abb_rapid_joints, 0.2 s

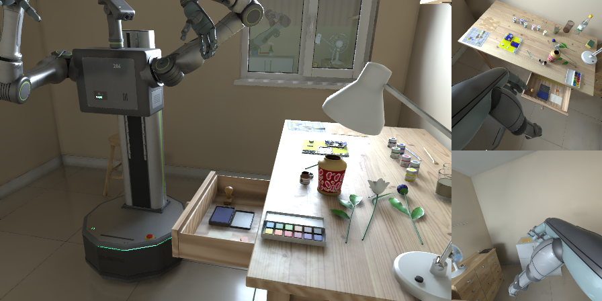R joints 85 4 103 17 -99 65, 692 71 1315, 41 74 -53, 89 -21 40, 114, tips 18 -13 147, 25 124 148, 5 125 149, -15 125 145, -33 123 122. L joints 45 131 130 -56 104 1, 330 475 1205, 67 -5 -74, 52 -69 51, 94, tips 18 0 148, 25 -112 150, 5 -112 149, -15 -111 145, -33 -111 128. Torso joints 555. Camera 1535 852 1266, -92 -21 -34, -22 97 1
T_ROB_R: MoveAbsJ [84.5,3.8,102.7,17.0,-98.9,65.4], vmax, fine, tool0;
T_ROB_R: g_MoveTo 114.2;
T_ROB_R: Set_thumb [17.7,-12.7,147.0];
T_ROB_R: Set_index [25.1,124.1,148.4];
T_ROB_R: Set_middle [4.7,124.6,149.1];
T_ROB_R: Set_ring [-14.9,125.1,144.7];
T_ROB_R: Set_little [-33.4,122.9,122.4];
T_ROB_L: MoveAbsJ [45.3,131.2,129.7,-56.3,104.1,1.1], vmax, fine, tool0;
T_ROB_L: g_MoveTo 94.2;
T_ROB_L: Set_thumb [18.2,0.2,148.2];
T_ROB_L: Set_index [24.9,-111.7,149.6];
T_ROB_L: Set_middle [4.9,-111.9,149.1];
T_ROB_L: Set_ring [-14.8,-110.8,144.7];
T_ROB_L: Set_little [-32.6,-110.6,128.4];
Set_torso [554.6];

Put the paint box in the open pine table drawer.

T_ROB_R: MoveAbsJ [84.6,3.9,102.7,17.2,-98.9,65.5], vmax, fine, tool0;
T_ROB_L: MoveAbsJ [34.5,125.8,121.7,-56.7,101.1,12.2], vmax, fine, tool0;
T_ROB_L: g_MoveTo 89.4;
T_ROB_L: Set_thumb [18.2,-4.2,148.6];
T_ROB_L: Set_index [24.9,-109.5,149.6];
T_ROB_L: Set_middle [4.8,-110.1,149.0];
T_ROB_L: Set_ring [-14.8,-110.4,144.7];
T_ROB_L: Set_little [-32.9,-111.9,127.7];
